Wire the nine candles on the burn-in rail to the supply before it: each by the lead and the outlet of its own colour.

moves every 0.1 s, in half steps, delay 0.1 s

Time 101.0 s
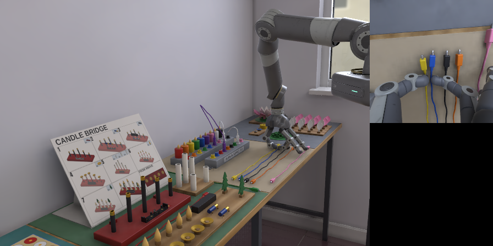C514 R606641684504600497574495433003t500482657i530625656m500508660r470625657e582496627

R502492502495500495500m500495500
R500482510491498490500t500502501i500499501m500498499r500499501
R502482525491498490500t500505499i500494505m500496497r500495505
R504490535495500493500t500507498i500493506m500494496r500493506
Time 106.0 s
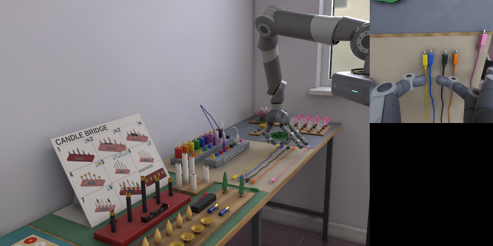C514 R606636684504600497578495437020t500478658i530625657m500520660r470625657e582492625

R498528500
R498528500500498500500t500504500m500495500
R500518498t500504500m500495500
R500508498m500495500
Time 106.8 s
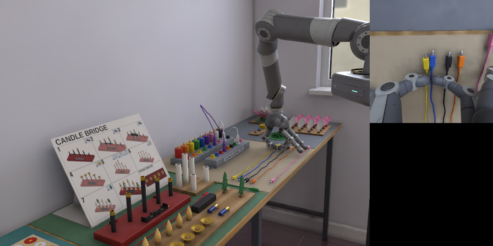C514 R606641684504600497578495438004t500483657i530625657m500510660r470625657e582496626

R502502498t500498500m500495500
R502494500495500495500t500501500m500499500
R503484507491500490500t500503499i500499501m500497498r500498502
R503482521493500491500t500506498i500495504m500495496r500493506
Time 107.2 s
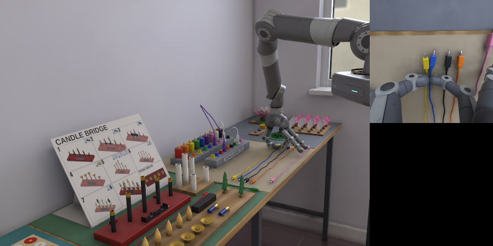C514 R606640684506600495578493438000t500483658i530625657m500506661r470625657e581497626

R505488533495500493500t500506497i500492507m500493495r500493506
R505502529498500498500t500505498i500492506r500492506
R505512519i500492506r500492506
R501510508502500502500t500503499i500492506m500496498r500492506
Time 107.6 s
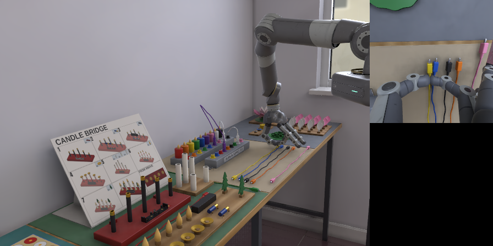C514 R607638690510599492578487438000t500486657i530618662m500505659r470618662e582500627

R500504502t500501500i500492505m500498499r500492505
Rt500499501i500493504m500499500r500492505
Rt500501500i500498501m500497498r500496502
Rt500503499i500495503m500494497r500495503
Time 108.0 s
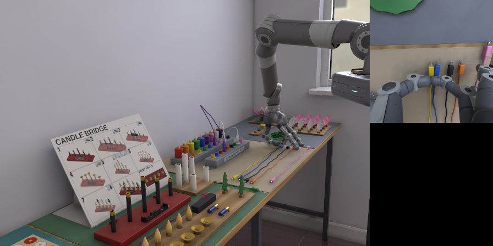C514 R607639691509599492578488438000t500487656i530608669m500506659r470608669e582501628

R500500500i500492504r500493504
Rm500493497r500492504
Ri500492504r500492504
Ri500494503r500494503
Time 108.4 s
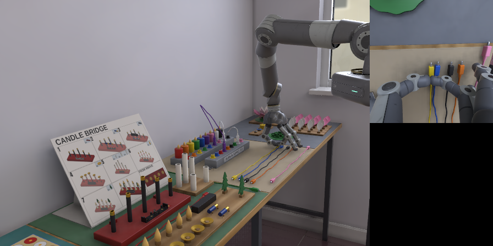C514 R607639691510599492578488438000t500487656i530601673m500505659r470601673e582501628

hold
Rt500501500i500503499m500498498r500503498
Rt500496501i500517491m500507500r500516491
Rt500491502i500521487m500514501r500527483
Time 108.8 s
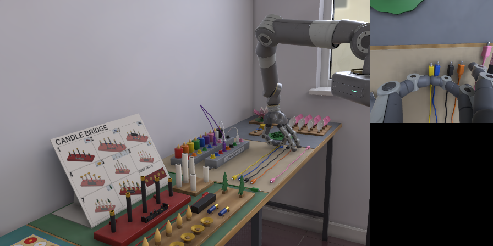C514 R607639691509599492578488438000t500487657i530597675m500505659r470596675e582501628

Rt500490502i500521486m500514501r500521486
Rt500491502i500514489m500511501r500514489
Rt500493501i500509492m500505500
hold
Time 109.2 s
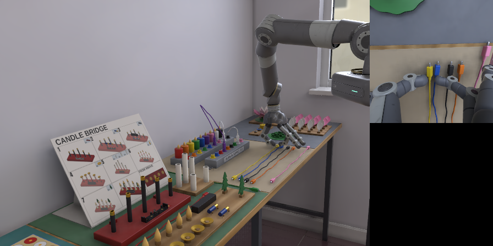C514 R607639691509599493578488438017t500479658i530621660m500519660r470621660e582501628

Ri500505496
R504490503t500501500i500505496r500501499
R507478509t500502500
R517480521
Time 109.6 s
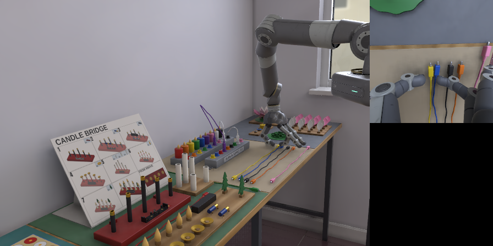C514 R607638691510599492578488438022t500475658i530622659m500521660r470624657e582501628

R529490533502500502500
R530498536t500501500
R522498528
R512498514
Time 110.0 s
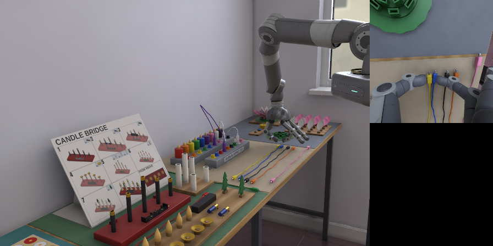C514 R612636698509599493578489438020t500477658i530625657m500521660r470624657e587500632

hold
hold
R491500482502502502500
R480500462503504505500
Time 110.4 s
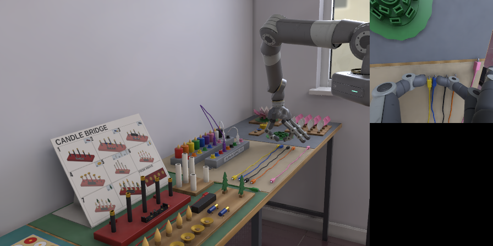C514 R614635699509599493578489438020t500477658i530625657m500521660r470624657e588501633

R474500449505506505500
R473500447504508503500
R477500456502506502500
R481500466502504502500
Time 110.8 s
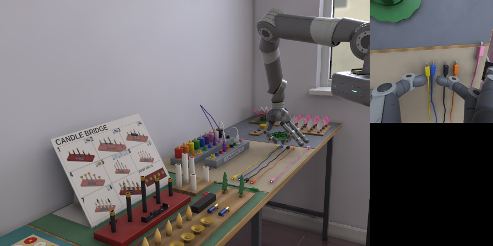C514 R609635690505600496575493435020t500477658i530625657m500521660r470624657e583495628

R491500480
hold
hold
hold
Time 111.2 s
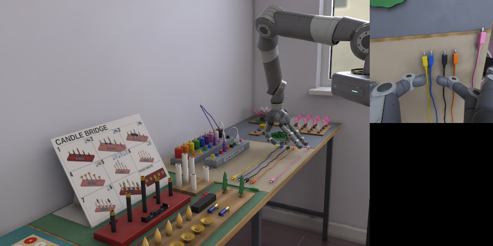C514 R606635685504600497574495433020t500477658i530625657m500521660r470625657e581493625

R500500500
hold
hold
R497516495500498500500t500505500m500495500
R495528493500496500500
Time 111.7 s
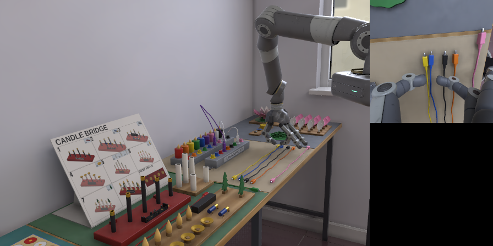C514 R606636685504600497574495433020t500477658i530625657m500521660r470624657e581493625

R497528493
R500520498t500504500m500495500
R500510500t500503500m500495500
hold
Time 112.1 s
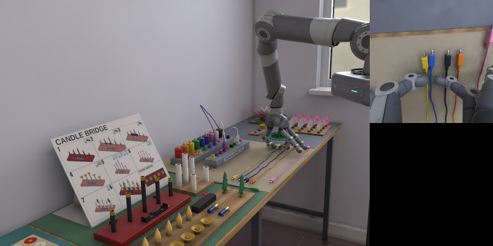C514 R605641684504600496575495435010t500482657i530625657m500516660r470625657e581497626

Rt500503500m500495500
Rm500495500
Rt500500501m500495500
R503502496t500498501m500495500
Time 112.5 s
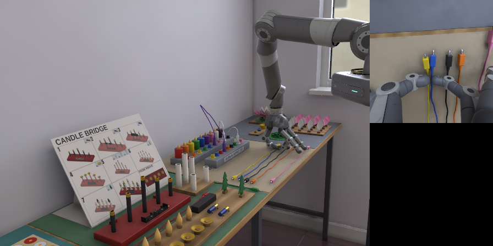C514 R605641684504600497575495435002t500485657i530625657m500510660r470625657e581497626

R499492494495500495500m500495500
R491482490490500490500t500500501m500499500
R476482484491500490500t500503499i500498501m500497498r500498502
R466490476t500506498i500495505m500495497r500495505
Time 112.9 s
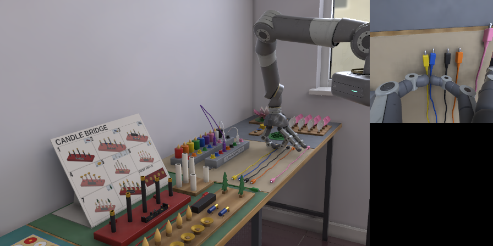C514 R604639683507599493575490435000t500483658i530625657m500505660r470625657e580497624

R469502477t500506497i500493506m500493496r500493506
R480512484502500500500i500492506r500492506
R491512492t500502499i500492506m500499499r500492506
Ri500492506m500500499r500492506
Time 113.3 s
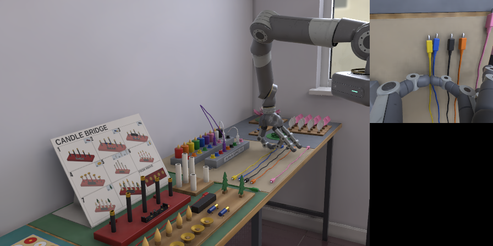C514 R598639679510599492575488435000t500486657i530618662m500504659r470618663e575497620

Rt500501499i500492505r500492505
Ri500494504
Ri500498501r500498501
Rt500499500i500504497m500503500r500504497
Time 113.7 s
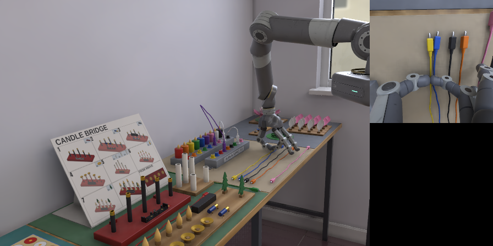C514 R598640679509599492575488435000t500486657i530608669m500506659r470608669e575498620

Rt500494501i500512492m500510501r500511493
Rt500492501i500514490m500514501r500515489
Ri500512491r500513490
Rr500507494
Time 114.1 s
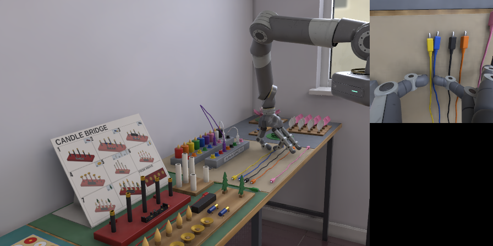C514 R598640679509599492575488435012t500481658i530621661m500516660r470620661e575497620

hold
hold
R500498502
R503486505500500502500
R510476512501500504500
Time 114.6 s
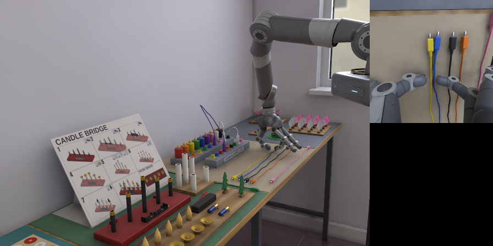C514 R598639679509599492575488435019t500478658i530623658m500520660r470624657e575497620

R522480524505500505500
R528490535507498507500
R527498533507500509500
R522498524505500507500
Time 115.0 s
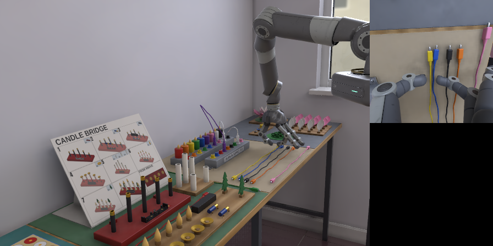C514 R603636685505600496576494435020t500478658i530624658m500520660r470625657e579494623

R512498512
hold
hold
hold
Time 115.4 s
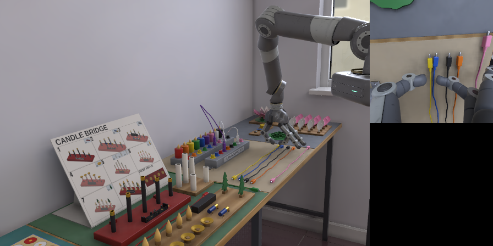C514 R605636687502600498576497435020t500478658i530624658m500520660r470625657e582493626

R504498490500506498500
R507498485498510498500
R506498489498506498500
R503500496
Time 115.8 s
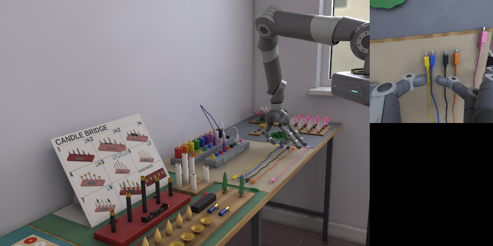C514 R606635685503600497573495432020t500478658i530624658m500520660r470625657e582492625

hold
hold
hold
R499514496t500506500m500495500
R497528493
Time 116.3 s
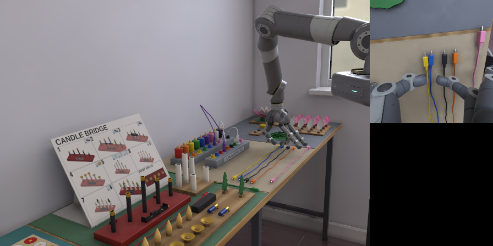C514 R606636685504600497573495432019t500478658i530624658m500520660r470625657e581493625

R497528495t500506500m500495500
R498520498t500504500m500495500
R500510500t500503500m500495500
Rt500503500m500495500
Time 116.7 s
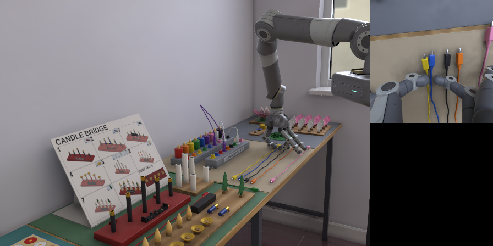C514 R605641684504600497573495432007t500484658i530624658m500514660r470625657e581496626

Rt500503500m500494499
Rt500503500m500494499
Rt500499500m500495500
R503502496498500500500t500498500m500495500
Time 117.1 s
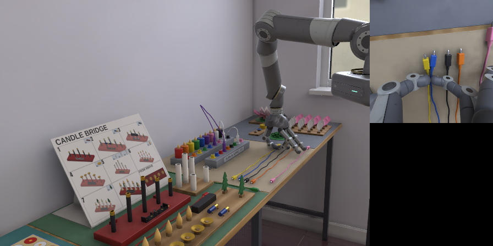C514 R605641684504600497573495432000t500486658i530624658m500508660r470625657e581497626

R499492494493500495500t500499500m500498500
R491482492490500490500t500503499i500500499m500498498r500498501
R474482485491500490500t500505498i500497503m500495496r500493506
R464490476t500506497i500492506m500493495r500493506
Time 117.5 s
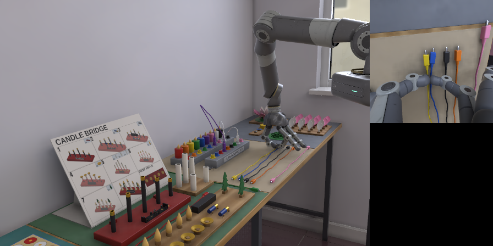C514 R604638683508599492572489432000t500485658i530622659m500506660r470623658e580497625

R469502479t500505498i500491507r500492506
R480512486502500500500i500492506r500492506
R491512494t500501500i500492505m500499500r500492506
Ri500494504r500492505
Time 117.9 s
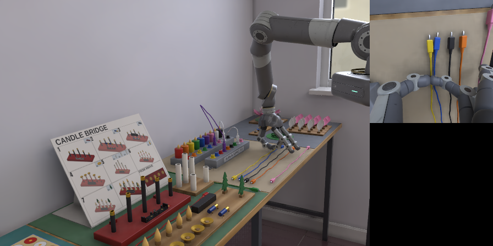C514 R598639679509599492572488432000t500487657i530613667m500505659r470614665e576498620

Ri500497502m500499499r500493505
Ri500499501r500497502
Rt500500499i500500499m500499498r500501500
Rt500498500i500504497m500503500r500505496
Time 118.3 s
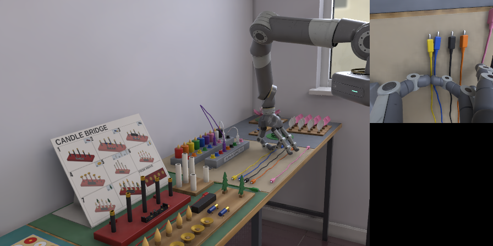C514 R598640679509599492572488432000t500486658i530608670m500506660r470607670e575498620

Rt500493500i500511492m500510500r500512491
Rt500491501i500514489m500514501r500514489
Rt500492500i500513490r500512491
Rr500508494
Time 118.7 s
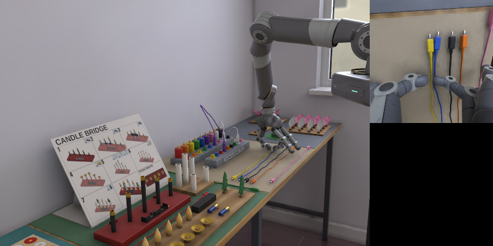C514 R598640679509599492572488432013t500480658i530619662m500516660r470619661e575498620

Rt500498500i500504497
Rm500500499
R500498500t500500501m500499500
R503486505500500502500t500501500
R510476512502500502500
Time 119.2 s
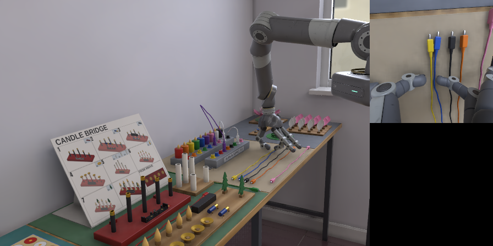C514 R598639679509599492572488432020t500477658i530625657m500520660r470625657e575498620

R523480522505500505500
R531490532509500508500
R531496532507500509500
R522500524505500507500
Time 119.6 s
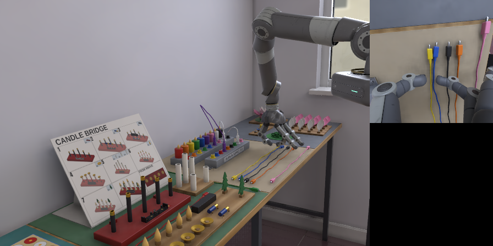C514 R602636684505600496573493432019t500478658i530625657m500520660r470625657e579494623

R510500512
hold
hold
hold
